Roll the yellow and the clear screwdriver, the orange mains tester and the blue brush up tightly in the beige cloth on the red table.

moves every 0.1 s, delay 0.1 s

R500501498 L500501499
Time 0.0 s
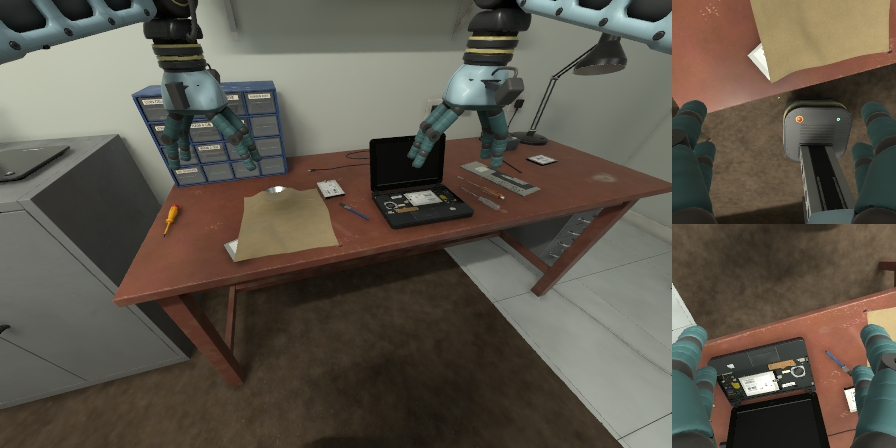C539 R552542348500600500400500502112t519434631i519566631m481566631r481434631e576509278 L446544350500600500600500498112t519566631i519434631m481434631r481566631e420510281

R500499499 L500499499
R500494499e498494502 L500494498e502494502
R500487499e498487502 L500486498e502486501
R500479498e498479501 L500478498e502478501
R500472498e497475502 L500472498e504475502
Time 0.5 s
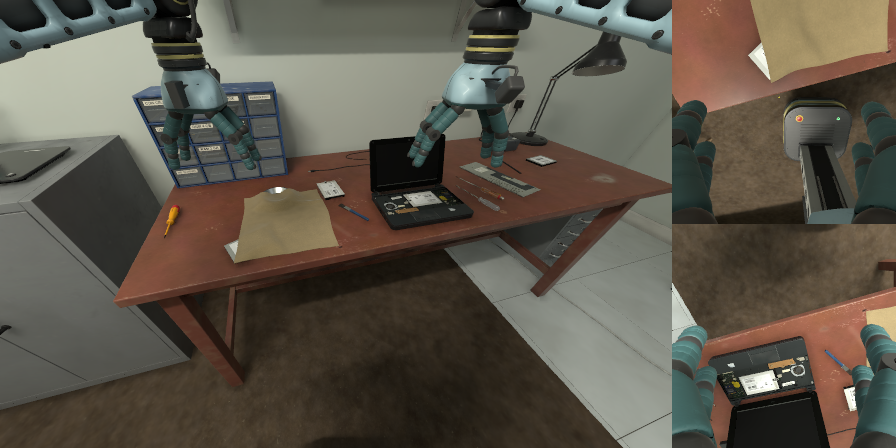C539 R552542348500600500400500502112t519434631i519566631m481566631r481434631e576509278 L446544350500600500600500498112t519566631i519434631m481434631r481566631e420510281

R500468498e496474502 L500469499e504474503
R500469499e496473503 L500469499e504473503
R500471499e497473502 L500471499e503473502
R500473499e498473502 L500473499e502473501
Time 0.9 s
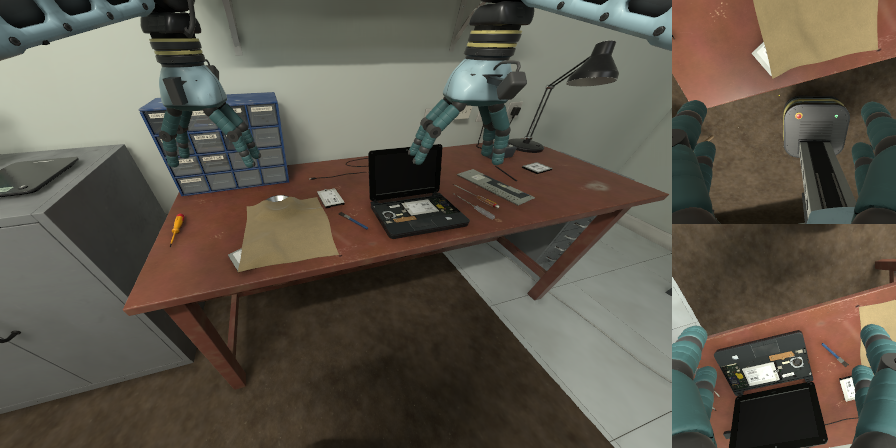C539 R552540348500600500400500502112t519434631i519566631m481566631r481434631e576509278 L446542350500600500600500498112t519566631i519434631m481434631r481566631e421510281

R500472498e498473502 L500472498e503472501
R500473498e498473502 L500473498e502473502
R500474498e498473501 L500473498e502473502
R500474498e498473501 L500474499e502474502
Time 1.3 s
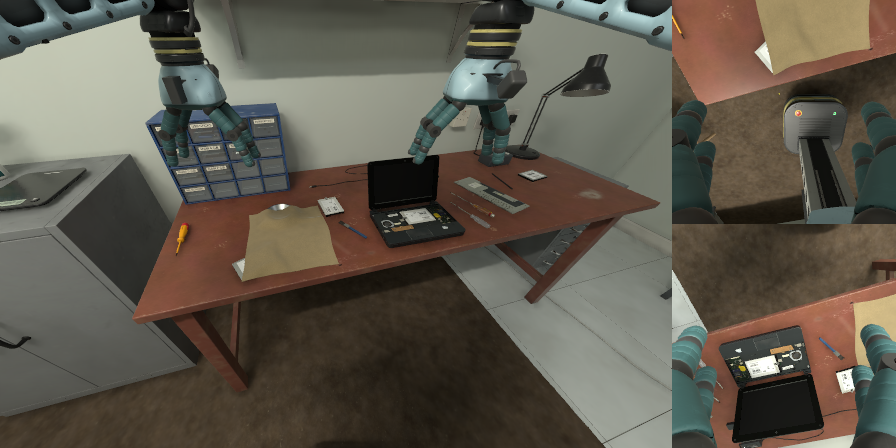C539 R552540348500600500400500502112t519434631i519566631m481566631r481434631e576509278 L446542350500600500600500498112t519566631i519434631m481434631r481566631e421510281

R500474499e498474502 L500474499e502474502
R500473499e498474502 L500474499e503473502
R500474499e498474502 L501474498e502473501
R501477498e500473501 L500477498e501473501
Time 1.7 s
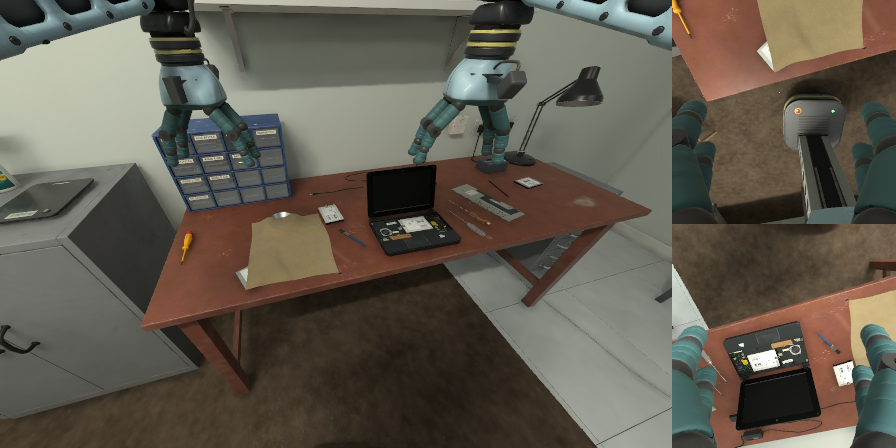C539 R552540348500600500400500502112t519434631i519566631m481566631r481434631e576509278 L446542350500600500600500498112t519566631i519434631m481434631r481566631e421510281

R501483498e501477500 L500483498e499477501
hold
hold
R500500499 L500500499
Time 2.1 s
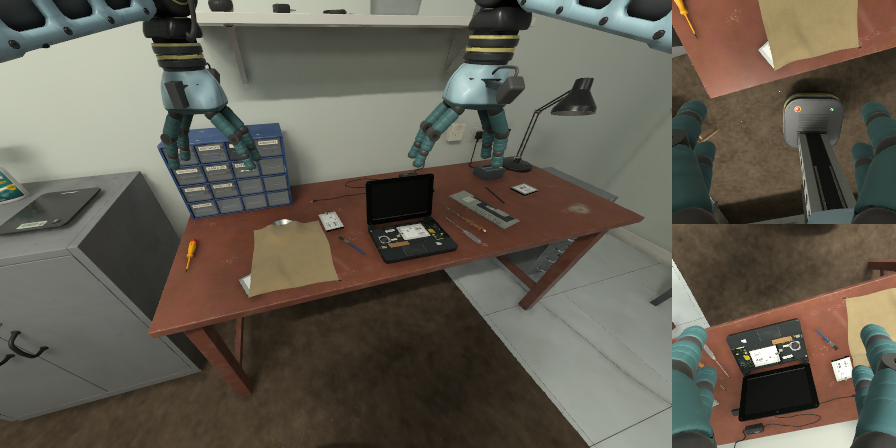C539 R552542348500600500400500502112t519434631i519566631m481566631r481434631e576509278 L446544350500600500600500498112t519566631i519434631m481434631r481566631e420510281

hold
hold
hold
R497516494500497500500t500506500i500494500m500494500r500506500e512504500 L507515492500492500500e491503500
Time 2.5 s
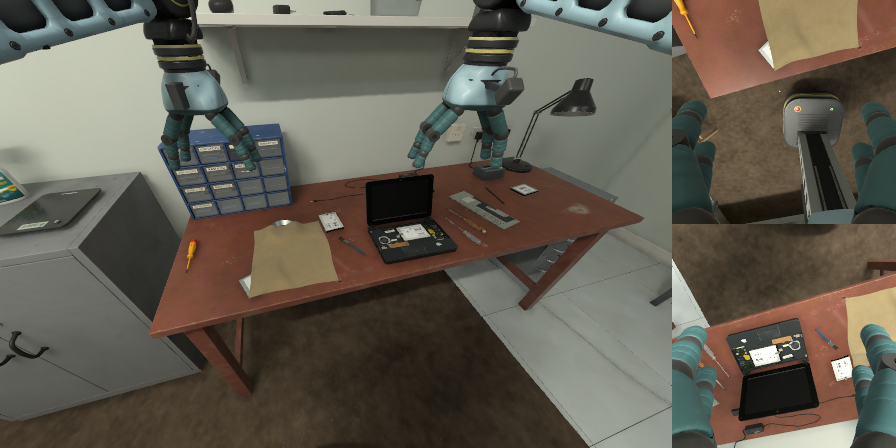C539 R552542348500600500400500502112t519434631i519566631m481566631r481434631e576509278 L446544350500600500600500498112t519566631i519434631m481434631r481566631e420510281

R495534489500494500500t500512500i500488500m500488500r500512500e525511500 L514532487500483500500e484505497
R492552484500491500500t500511500i500489500m500489500r500511500e534516499 L522550481500474500500e477509497
R490562482501490500500t500511500i500489500m500489500r500511500e533518499 L527560477500469500500e476514500
R489568480500488500500t500511500i500489500m500489500r500511500e531522502 L529565475500466500500e479516503
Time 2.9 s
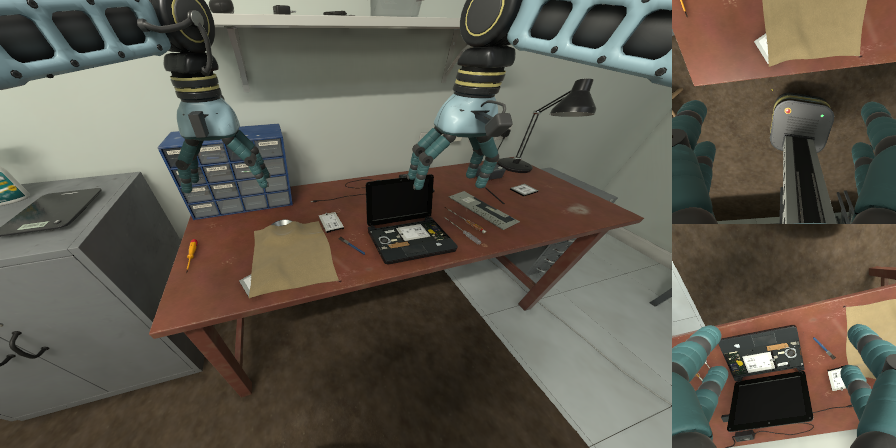C539 R550553345500600500400500496093t519446631i519555632m481555632r481445632e583512278 L451555346500600500598501518112t519566631i519434631m481434631r481566631e416511280

R488571479500488501500t500511500i500489500m500489500r500511500e527524504 L529567474501465499500e486514505
R488572479500487501500t500511500i500490500m500490500r500510500e522524505 L529568474500465499500e491516508
R488572479500488501500t500511500i500490500m500490500r500510500e516522506 L530568474500465499500e498514510
R488572479500488500500t500511500i500489500m500489500r500511500e510520507 L530568474500464499500e503514513
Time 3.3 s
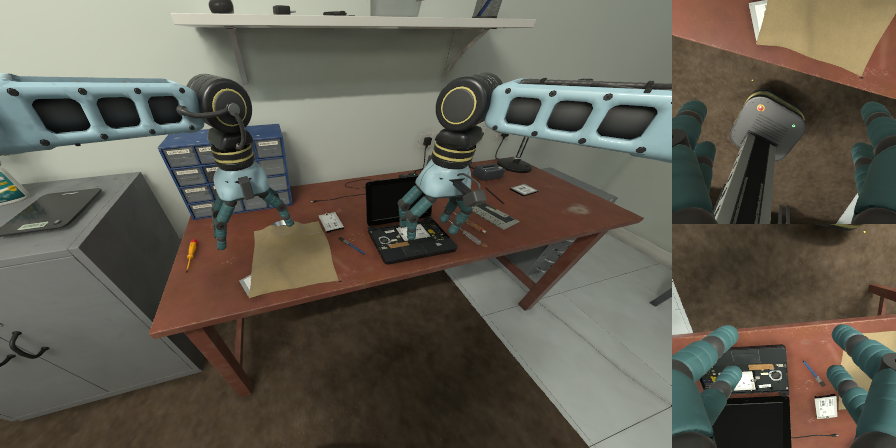C539 R546577339500600500402500482067t519460631i519543632m481543632r481457632e593519278 L461577338499600500584500554112t519566631i519434631m481434631r481566631e410516281

R488571479500488500500t500512499i500489499m500489499r500511499e506520509 L530568474500464499500e506516517
R488571479500487501500t500512499i500489499m500489499r500511499e507528513 L530568473500464499500
R488571480500487501500t500512500i500488500m500488500r500512500 L530568474500465499500e515518521
R489572480500488501500t500504500i500488500m500488500r500512500 L530568474500465500500e520520523
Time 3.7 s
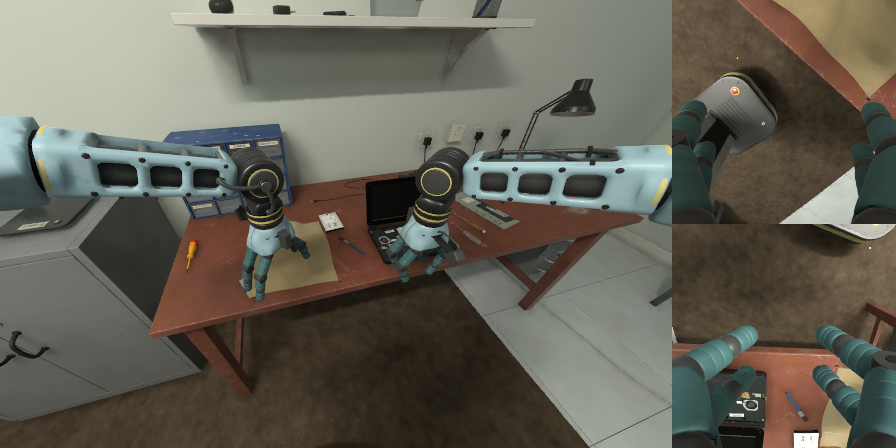C539 R542601332501600500405501468040t519474631i519530631m481530631r481470631e596526281 L471600330500600500555500583112t519566631i519434631m481434631r481566631e412521286

R489571480500488500500t500504500i500495500m500495500r500505500e499532516 L529567475500465500500e524522524
R489564481500489500500t500503500i500495500m500495500r500505500e499534515 L526561476500468499500e523525522
R491554483500491501500t500503499i500496499m500496499r500504499 L523552480500472499500e520524519
R494535489500494501500t500505499i500491498m500491498r500509498 L515535486500481499500
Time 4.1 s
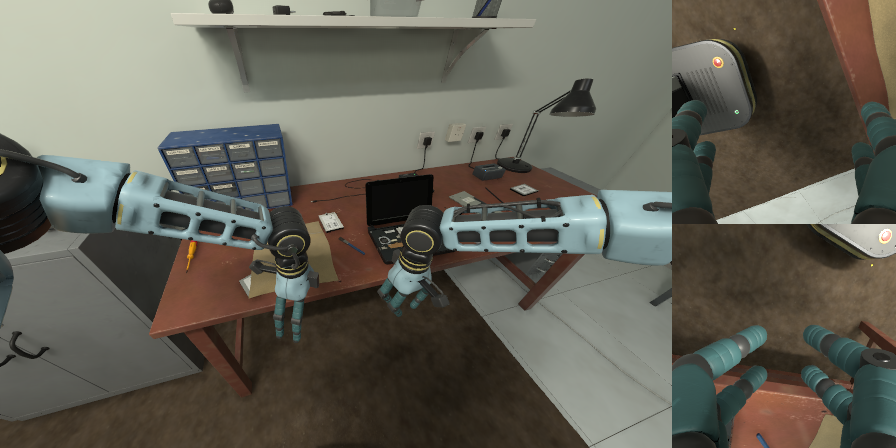C539 R538624326501600500410501455025t519480631i519522631m481522631r481478631e596537286 L480622322499600500520500598112t519566631i519434631m481434631r481566631e419528293

R497518494t500501500i500498500m500498500r500502500
Rt500504499i500494498m500494498r500505498
Rt500498501i500502501m500502501r500498501
hold
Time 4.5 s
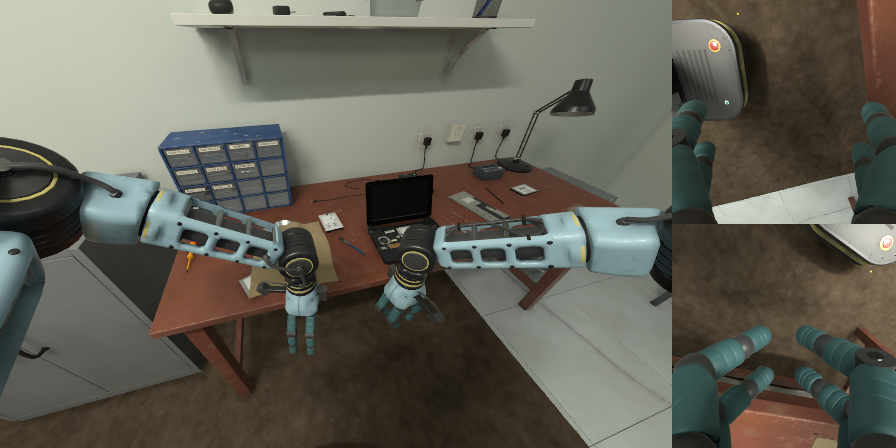C539 R537631324500600500412500452016t519484630i519516630m481516630r481484630e595542288 L483628319500600500507500600112t519566631i519434631m481434631r481566631e423533297

hold
B502499501
B509497506
L500501499 B518494513
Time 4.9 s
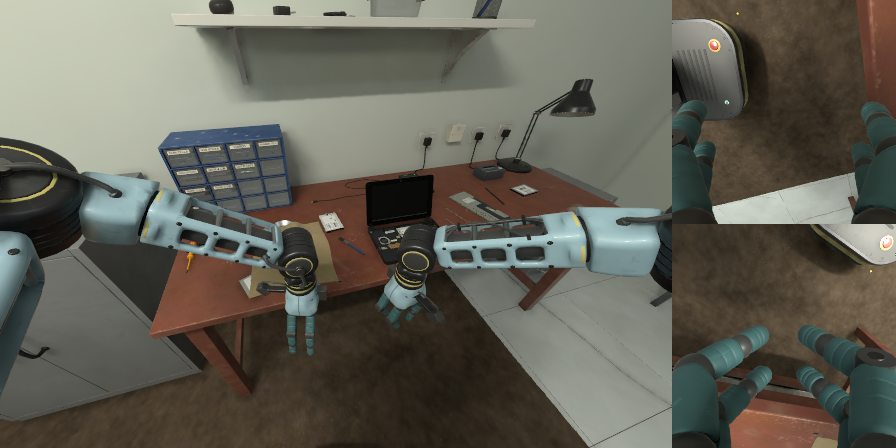C539 R537630325500600500412500452021t519481631i519518631m481518631r481482631e595542288 L483628320500600500507500600112t519566631i519434631m481434631r481566631e423533297

B528491520
B537489525
B545487530
B551485534
